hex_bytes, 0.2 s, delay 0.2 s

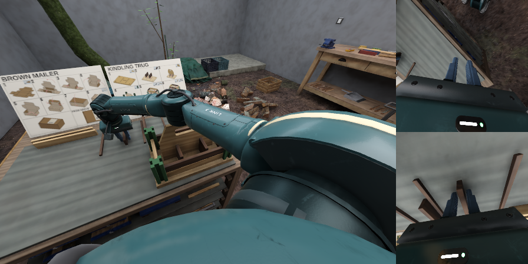R -351 453 446, -8 98 19, -92 0 -40, 22. L -472 306 -9, 22 96 20, -56 29 -78, 20. Base. Head -43 43. Camera 490, 0 68 73, 100 0 0

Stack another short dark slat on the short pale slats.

800800800800800800FFB800800800800800800D12800800800800800
